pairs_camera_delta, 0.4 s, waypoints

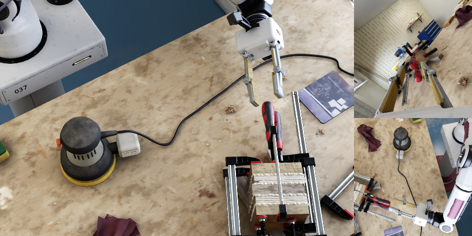R 195 -55 1278, 2 85 -52, -83 31 47, 46. Camera 1160, -1 -53 -85

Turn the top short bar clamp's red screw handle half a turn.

position x=-38 y=-61 z=-5 rotation rx=+9.9 ry=+0.4 rz=+0.1 grip=+51
